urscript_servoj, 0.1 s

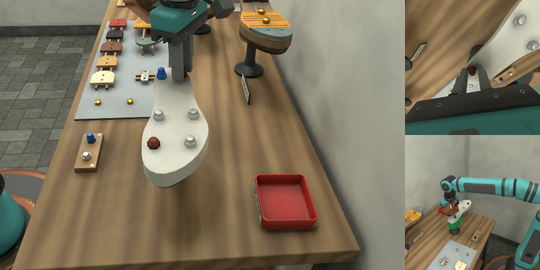R joints -2 -9 110 0 78 -148, 567 16 947, 1 0 -100, -50 -86 0, 24. Camera 561 -528 1263, 6 75 -66, 100 -7 1
servoj([-0.0305, -0.1488, 1.9155, 0.0017, 1.3671, -2.5856])
rq_move(200)

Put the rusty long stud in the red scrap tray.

servoj([-0.0303, -0.1485, 1.9151, 0.0017, 1.3680, -2.6181])
rq_move(186)
